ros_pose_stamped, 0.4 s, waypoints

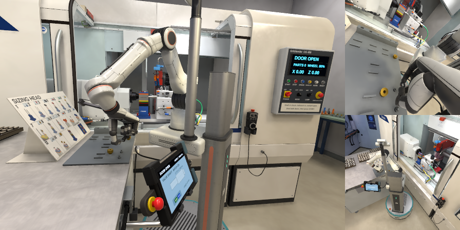R 181 382 976, 0 -4 -100, 15 -99 4, 6, tips 24 46 154, 25 83 157, 9 63 92, -14 60 82, -31 58 74. Base. Camera -393 911 1273, 49 -85 -20, -86 -51 4
pose: {position: {x: 0.1812, y: 0.3818, z: 0.9762}, orientation: {x: 0.997, y: 0.076, z: 0.001, w: 0.019}}
gripper: {position: 0.0063}
thumb: {thumb_x: 0.0243, thumb_y: 0.0457, thumb_z: 0.1544}
index: {index_x: 0.0254, index_y: 0.0831, index_z: 0.1569}
middle: {middle_x: 0.0094, middle_y: 0.0634, middle_z: 0.0917}
ring: {ring_x: -0.0141, ring_y: 0.0601, ring_z: 0.0816}
little: {little_x: -0.0307, little_y: 0.0585, little_z: 0.0739}
base: {forward: 0.0000, left: 0.0000, turn_left: 0.000}

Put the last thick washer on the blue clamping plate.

pose: {position: {x: 0.2157, y: 0.3249, z: 1.0261}, orientation: {x: 0.997, y: 0.071, z: 0.001, w: 0.020}}
gripper: {position: 0.0000}
thumb: {thumb_x: 0.0248, thumb_y: 0.0491, thumb_z: 0.1533}
index: {index_x: 0.0258, index_y: 0.0794, index_z: 0.1554}
middle: {middle_x: 0.0094, middle_y: 0.0630, middle_z: 0.0919}
ring: {ring_x: -0.0144, ring_y: 0.0596, ring_z: 0.0817}
little: {little_x: -0.0299, little_y: 0.0581, little_z: 0.0747}
base: {forward: -0.0002, left: 0.0002, turn_left: 0.000}
